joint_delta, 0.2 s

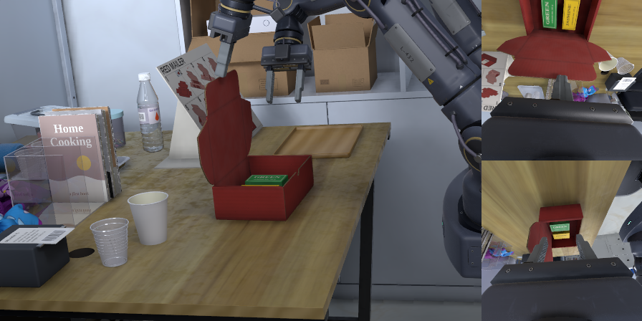R joints -3 33 -9 70 18 79 -99, 550 -179 942, 0 54 -84, -100 0 0, 57. L joints -31 46 -3 44 -25 82 27, 618 22 1044, 34 0 -94, 0 100 0, 0. Torso joints 387. Base. Camera 21 1565 1296, 34 -90 -26, -94 -32 -10

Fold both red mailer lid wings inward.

R567558530403573563469487 L501491499534499475509503 B500500500
